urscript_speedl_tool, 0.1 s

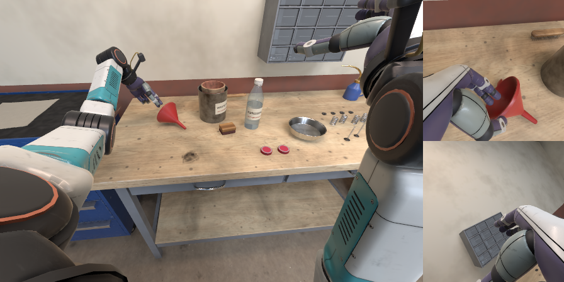R 192 29 319, -32 11 94, 84 -43 33, 93, tips 15 -10 122, 21 103 119, 4 105 123, -13 105 119, -28 102 98. L -232 338 680, 61 75 -25, 20 -45 -87, 28, tips 15 -26 122, 24 -69 123, 6 -69 123, -9 -31 78, -18 -32 70. Camera 454, 0 63 78, 100 0 0

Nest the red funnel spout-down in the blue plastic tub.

speedl(in_tool([0.000, 0.000, 0.000, 0.00, 0.00, 0.00]), a=5) # right
rq_move(0) # right
set_thumb([0.000, 0.000, 0.000]) # right
set_index([0.000, 0.000, 0.000]) # right
set_middle([0.000, 0.000, 0.000]) # right
set_ring([0.000, 0.000, 0.000]) # right
set_little([0.000, 0.000, 0.000]) # right
speedl(in_tool([0.005, 0.007, 0.079, 0.03, 0.03, -0.05]), a=5) # left
rq_move(189) # left
set_thumb([-0.003, 0.019, 0.013]) # left
set_index([0.000, 0.000, 0.000]) # left
set_middle([0.000, 0.000, 0.000]) # left
set_ring([0.000, 0.000, 0.000]) # left
set_little([0.000, 0.000, 0.000]) # left
